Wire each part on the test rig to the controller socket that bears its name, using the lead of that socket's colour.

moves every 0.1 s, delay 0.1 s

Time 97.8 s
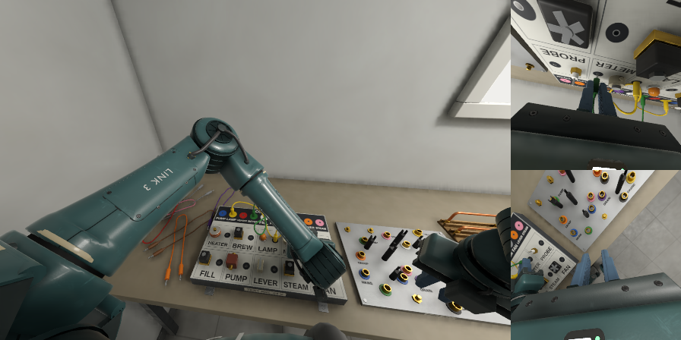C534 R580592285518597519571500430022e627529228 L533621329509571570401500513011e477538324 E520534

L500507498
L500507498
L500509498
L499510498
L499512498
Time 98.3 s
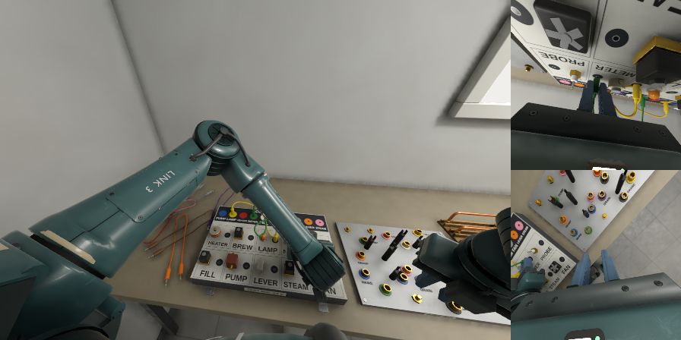C534 R580592285518597519571500430022e627529228 L533622329509570570401500513011e478539324 E520534

L499513498
L499513497
hold
hold
L500505499498500501500
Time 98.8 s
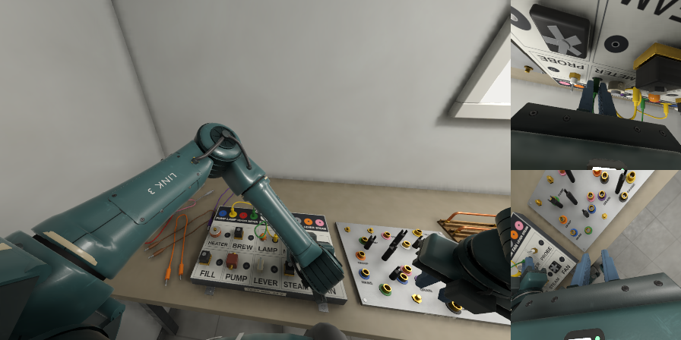C534 R580592285518597519571500430022e627529228 L533624329509569571401500513011e478540324 E520534

L500501500499500500510
L500500500500500500506
hold
hold
L500499500
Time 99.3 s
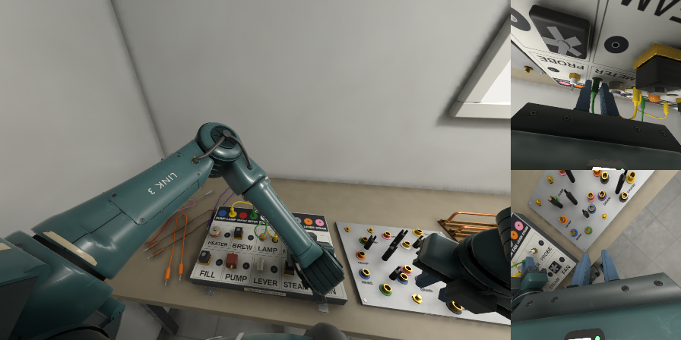C534 R580592285518597518571500430022e627528228 L533623329509569572401500513017e478540323 E520534

L499496498
L499491494
L499482489
L498471486
L498459487
